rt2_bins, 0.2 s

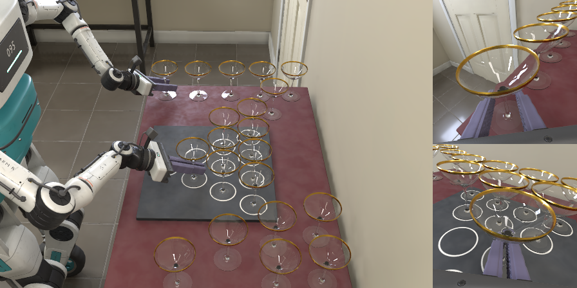R 589 43 49, 83 30 -47, 34 -94 0, 7. L 454 509 39, 67 57 -46, 65 -76 0, 40. Base. Camera 655 -996 1041, -1 76 -65, 100 2 0

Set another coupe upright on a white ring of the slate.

0 128 128 127 128 128 128 255 130 130 127 128 128 128 176 128 128 128
